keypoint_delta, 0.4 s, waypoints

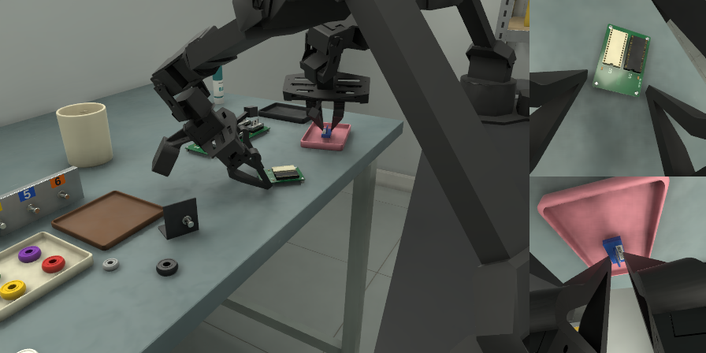R 115 281 828, 12 86 49, -97 1 23, 15. L -14 301 645, 58 81 12, 19 1 -98, 66. Camera 1173, -1 43 90, 100 2 0

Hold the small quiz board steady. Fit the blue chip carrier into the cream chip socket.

R500500500486500503514499497 L501499501492502524504502473
